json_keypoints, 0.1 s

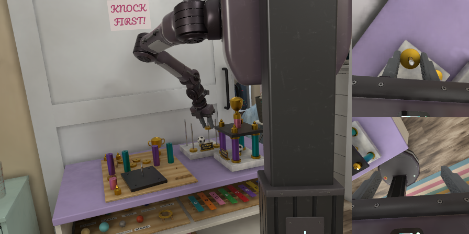R 407 -177 335, 0 0 -100, 0 -100 0, 110. L 618 216 116, 35 -23 -91, -54 -84 0, 36. Base. Camera -740 181 459, 97 14 -21, 12 -99 -9
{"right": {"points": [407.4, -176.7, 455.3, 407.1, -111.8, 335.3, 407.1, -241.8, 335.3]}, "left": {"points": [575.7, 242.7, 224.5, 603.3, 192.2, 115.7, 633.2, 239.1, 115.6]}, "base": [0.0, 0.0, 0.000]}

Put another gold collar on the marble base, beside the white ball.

{"right": {"points": [407.2, -176.9, 455.3, 406.9, -111.9, 335.3, 406.9, -241.9, 335.3]}, "left": {"points": [574.5, 243.0, 186.3, 604.1, 195.0, 77.5, 630.8, 237.0, 77.6]}}
